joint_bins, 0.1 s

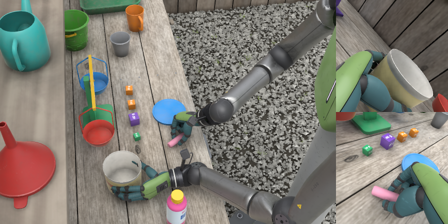R joints 19 18 -58 96 -14 -80 109, 493 -58 15, 23 26 -94, 74 -67 0, 9, tips 16 29 125, 15 62 126, 6 44 74, -10 40 66, -21 39 59. L joints 17 11 -47 63 102 56 15, 629 136 50, 94 -32 -14, -33 -94 -5, 96, tips 20 10 123, 23 -109 123, 5 -106 125, -12 -104 121, -28 -100 105. Camera 418 798 1129, 8 -66 -75, -99 -14 1

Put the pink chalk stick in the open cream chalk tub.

128 128 128 128 128 128 128 0 129 133 125 129 124 126 128 128 128 128 128 128 129 127 127 128 128 128 128 128 128 128 233 128 128 128 128 128 128 128 128 128 128 128 128 128 128 128
